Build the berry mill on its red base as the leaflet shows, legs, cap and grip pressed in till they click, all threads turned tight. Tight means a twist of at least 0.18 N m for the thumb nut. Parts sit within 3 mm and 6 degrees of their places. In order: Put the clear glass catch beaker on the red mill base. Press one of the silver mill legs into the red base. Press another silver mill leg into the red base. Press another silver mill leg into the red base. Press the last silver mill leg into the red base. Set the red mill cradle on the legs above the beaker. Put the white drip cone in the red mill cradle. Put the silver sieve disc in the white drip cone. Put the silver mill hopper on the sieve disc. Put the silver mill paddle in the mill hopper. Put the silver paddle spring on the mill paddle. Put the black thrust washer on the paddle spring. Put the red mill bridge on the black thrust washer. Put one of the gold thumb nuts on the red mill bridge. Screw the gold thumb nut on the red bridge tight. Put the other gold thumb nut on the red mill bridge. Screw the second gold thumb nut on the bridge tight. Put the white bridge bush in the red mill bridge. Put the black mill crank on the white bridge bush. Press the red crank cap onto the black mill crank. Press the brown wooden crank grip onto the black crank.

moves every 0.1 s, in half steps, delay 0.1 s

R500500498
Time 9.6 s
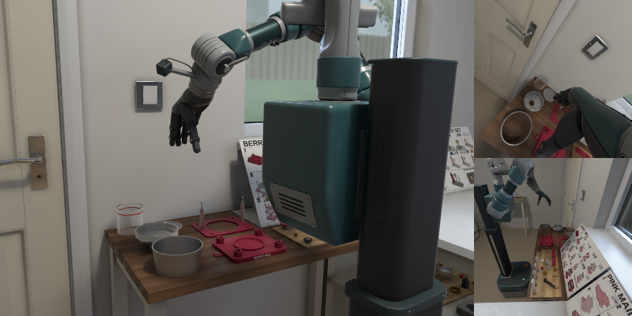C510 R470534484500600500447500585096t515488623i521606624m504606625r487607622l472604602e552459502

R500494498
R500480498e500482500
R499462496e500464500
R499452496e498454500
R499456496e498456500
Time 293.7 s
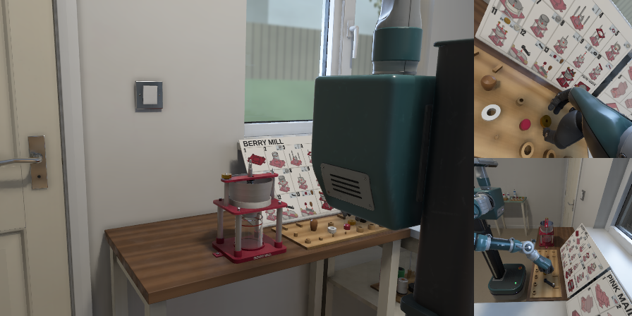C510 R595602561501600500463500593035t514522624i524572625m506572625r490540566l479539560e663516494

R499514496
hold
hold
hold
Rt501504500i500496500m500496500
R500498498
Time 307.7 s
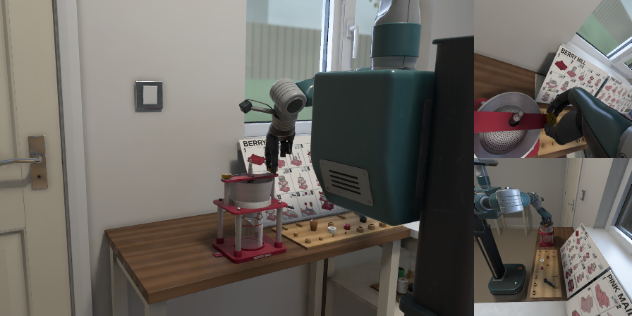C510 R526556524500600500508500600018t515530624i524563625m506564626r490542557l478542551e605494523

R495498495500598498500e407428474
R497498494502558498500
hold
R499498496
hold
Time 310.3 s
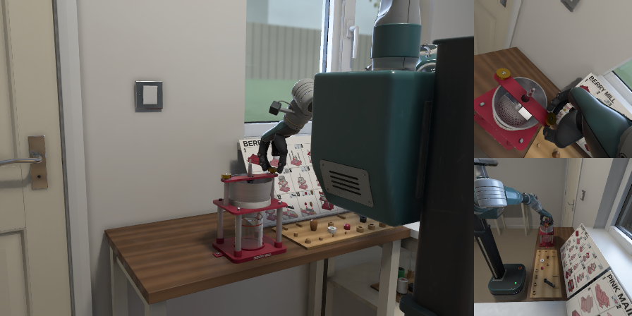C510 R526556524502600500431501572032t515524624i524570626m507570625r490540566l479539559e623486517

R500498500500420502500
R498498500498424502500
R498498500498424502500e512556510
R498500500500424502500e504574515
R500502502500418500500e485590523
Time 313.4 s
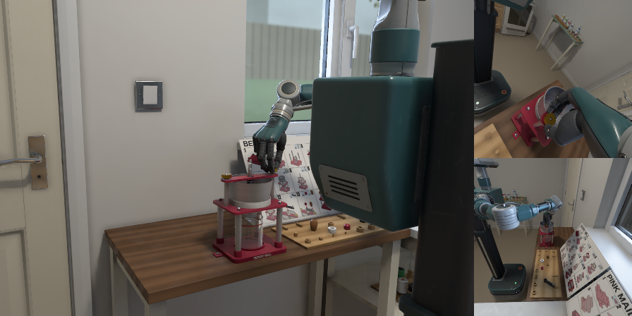C510 R526556525501600500431501427020t514529624i524563626m506564625r490540560l479540554e615509523

R501498496500610502500t503513497r500501497l500501498e573466472
R501498494500602502500m500493498l500501498e556454473
R501498494500590502500
R499498494500584502500
R499498494500582500500r499501499l500501499e503470493
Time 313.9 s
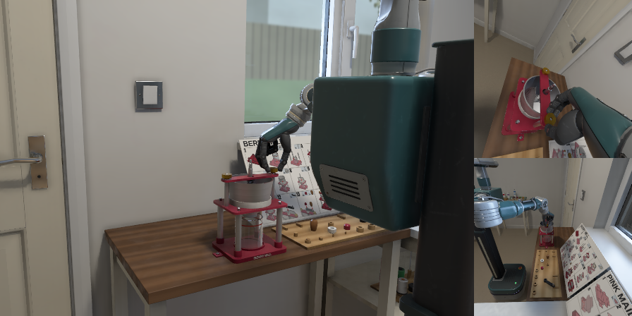C510 R527556525501600500400501506019t514530624i524563626m507564625r490541557l478541552e631501517

R499498492500582500500e488464498
R497500492500584500500e470466505
R497500492502592500500e449472512
R495500495502600498500e426474520
R495498495500608498500
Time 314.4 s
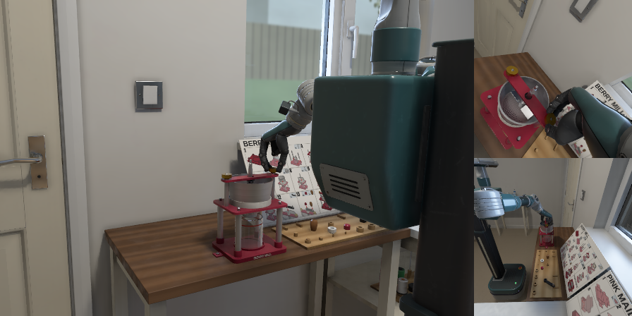C510 R526556524500600500431500573019t513530624i524563626m507564626r490542556l478542551e627493517

R495498495500614498500e387472518
R495500495502616498500
R495500497502616498500t505512496r500501500e382484507
R495500495500614498500e388480496
R497500494500608498500e400466485
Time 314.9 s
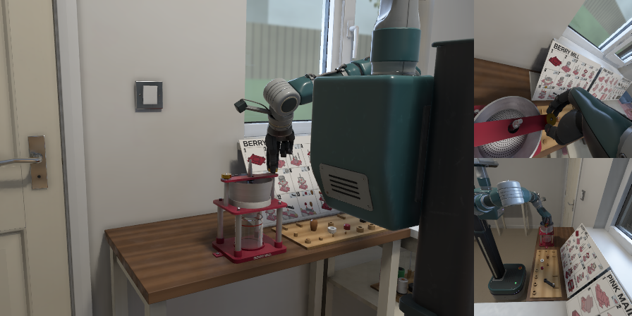C510 R526555524499600500522500598018t513530624i524562626m507564626r490542556l478542551e601488521

R495498495502572498500
hold
hold
hold
hold
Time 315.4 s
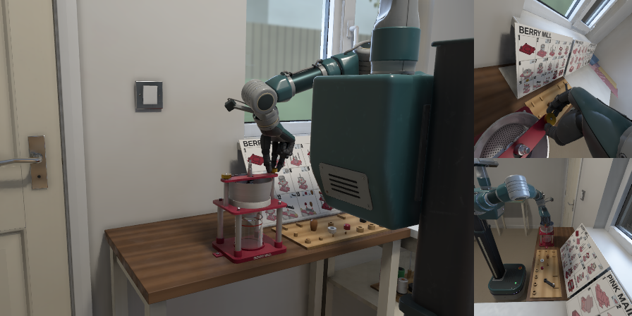C510 R526555524500600501559499580018t515531623i524563626m507565626r490543556l478542551e587483519

Rt502505499i499496499m500496499
Rt499500500i500499500m500499500
Rt500499500i500501500m500501500
Rt500498500i500502500m500501500
Rt501498500i500502500m500502500
R499500496t500497500i500502500m500502500
Rt500496500i499506499m500504499r500499502l500498503
Ri499505499r500498506l500499503
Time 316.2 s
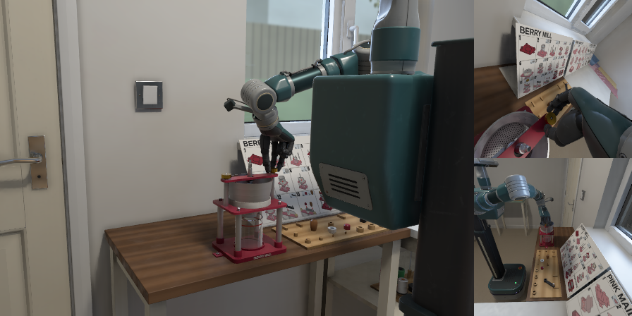C510 R525555524500600501559499581025t515528624i525567626m507568626r490543556l478542551e587483519

Rt500497500i499503499r500499505l501498506
Rt500498501m499500500l501500504
R500498498500476500500m500499500r500500502l500500503e516492497
R500500498500434500500m500499500r500500502l500500502
R501498496500402500500r500500502
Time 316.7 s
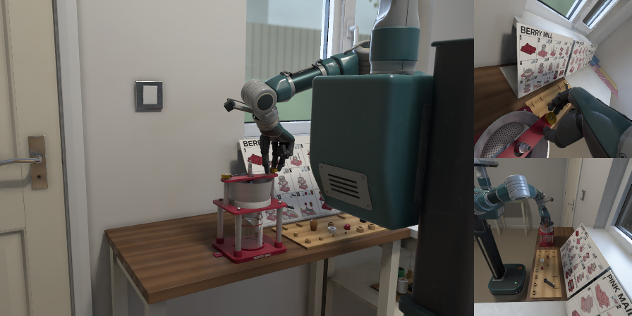C510 R525555524500600501555499583033t515523624i524571625m506571625r490541562l478540557e588483519

R503498495500388500500r500500502e604504502
R504498497500386500500r500500502l501500501
R502498498500384500500e620522491
R502498498500386502500
R502498498500390502500r500499501l500499501e602532482
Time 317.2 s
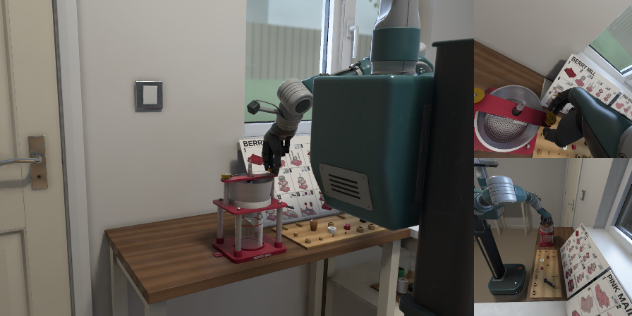C510 R526556524501600499467501594032t515523625i524571625m506570625r490541565l479540559e612484518

R502498498500398502500e580522481
R500498498500410502500
R498496500501420504500e537516490
R500498500500424502500
R498498502500424502500e513548508
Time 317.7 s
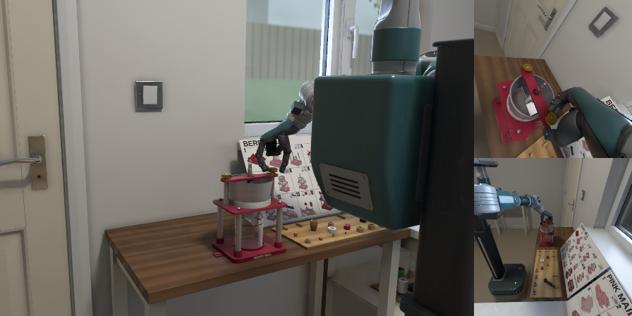C510 R527556524502600500407502537032t515523625i524571625m506570625r490540566l478539560e629490515

R498498500500424502500e503570516
R500502500500420500500e489588522
R500500500500408500500
R498500498500396498500
R496498499500388500500
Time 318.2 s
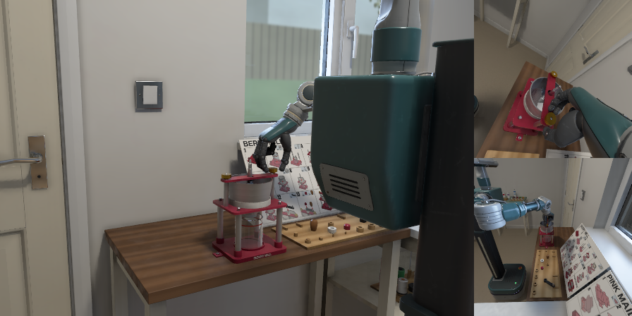C510 R527556524501600500405501469032t515523625i524571625m506570625r490540566l478539560e628505519

R495500497500386500500
R496500499500384500500
R498500498500398498500e403502513
R497498496502438498500
hold
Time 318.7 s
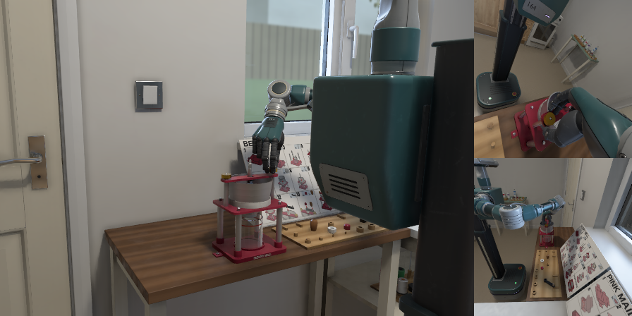C510 R526556525500600499471500404032t515523625i524571625m506570625r490540566l478539560e605510524

R502496498502496498500
hold
hold
hold
hold
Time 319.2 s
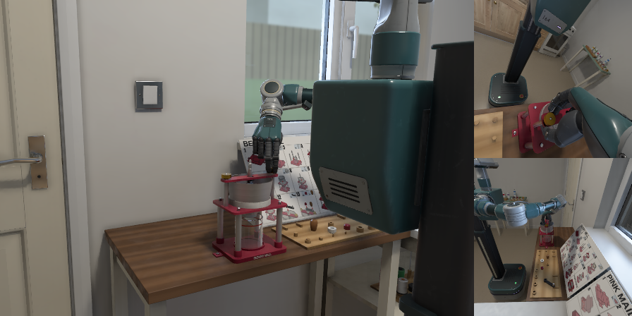C510 R526555525502600500481500402032t515523625i524571625m506570625r490540566l478539560e602509525

Rt500505500i500497500m500496500
Rt500510500i500492500m500490500
Rt500506500i500489500m500490500
Rt500505500i500496500m500495500
Rt501503499i500501500m500498499
